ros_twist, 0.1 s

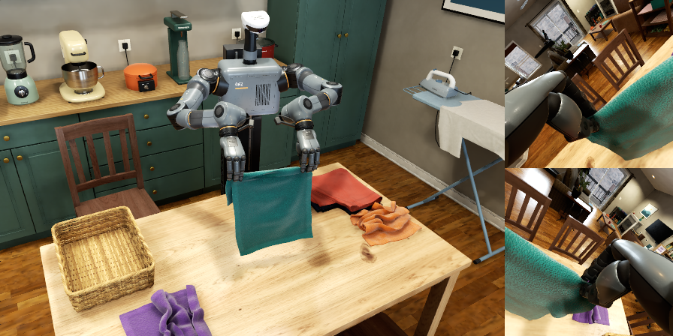R 771 -210 1145, 17 -1 -98, 98 -1 17, 3, tips 16 33 123, 24 52 125, 6 52 126, -13 47 121. L 768 30 1145, 18 0 -98, -98 1 -18, 3, tips 15 -27 124, 23 -46 123, 6 -47 124, -13 -48 121. Base. Camera 1930 -471 1915, -82 22 -53, 24 97 3

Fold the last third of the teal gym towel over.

right_twist: {linear: {x: -0.030, y: 0.001, z: -0.059}, angular: {x: 0.00, y: 0.00, z: 0.00}}
right_gripper: {position: 0.000}
right_thumb: {thumb_x: 0.000, thumb_y: 0.000, thumb_z: 0.000}
right_index: {index_x: 0.000, index_y: 0.000, index_z: 0.000}
right_middle: {middle_x: 0.000, middle_y: 0.000, middle_z: 0.000}
right_ring: {ring_x: 0.000, ring_y: 0.000, ring_z: 0.000}
left_twist: {linear: {x: -0.029, y: 0.000, z: -0.056}, angular: {x: 0.00, y: 0.00, z: 0.00}}
left_gripper: {position: 0.000}
left_thumb: {thumb_x: 0.000, thumb_y: 0.000, thumb_z: 0.000}
left_index: {index_x: 0.000, index_y: 0.000, index_z: 0.000}
left_middle: {middle_x: 0.000, middle_y: 0.000, middle_z: 0.000}
left_ring: {ring_x: 0.000, ring_y: 0.000, ring_z: 0.000}
cmd_vel: {linear: {x: 0.000, y: 0.000}, angular: {z: 0.00}}
